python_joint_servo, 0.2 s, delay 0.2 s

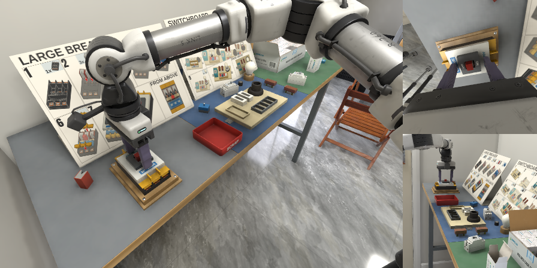R joints 49 105 -96 102 -76 81 -25, 745 14 76, 0 0 -100, 97 -25 0, 62. Torso joints 578. Base. Camera 440 225 423, 40 -65 -65, -86 -51 -2
arm.servo_j([0.862, 1.833, -1.680, 1.783, -1.331, 1.410, -0.428])
arm.gripper.move(0.062)
torso.move(0.578)
base.move(0.000, 0.000, 0.000)

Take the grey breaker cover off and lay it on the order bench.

arm.servo_j([0.861, 1.829, -1.686, 1.783, -1.337, 1.406, -0.427])
arm.gripper.move(0.029)
